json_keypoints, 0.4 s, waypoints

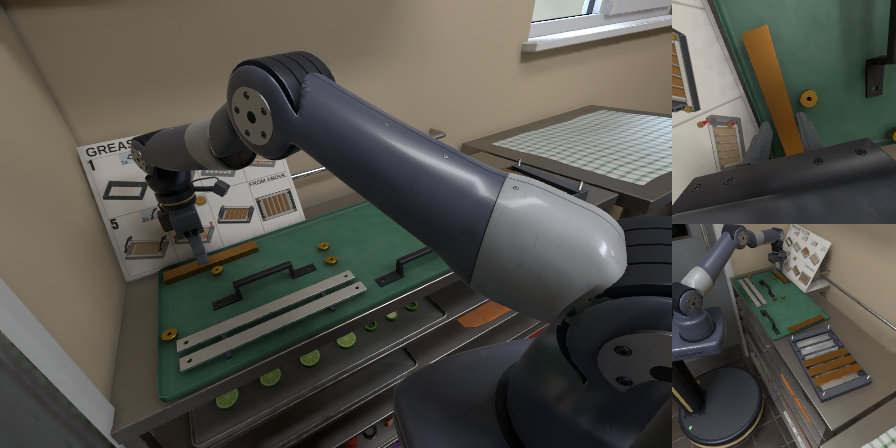R 524 478 43, 0 0 -100, -95 -32 0, 37. Base. Camera -65 244 417, 85 -9 -52, -17 -98 -10
{"arm": {"points": [524.4, 477.9, 163.3, 551.4, 486.9, 43.2, 497.0, 468.5, 43.3]}, "base": [0.0, 0.0, 0.000]}

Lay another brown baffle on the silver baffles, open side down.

{"arm": {"points": [524.5, 478.4, 143.6, 552.1, 487.8, 23.7, 497.7, 469.4, 23.5]}}
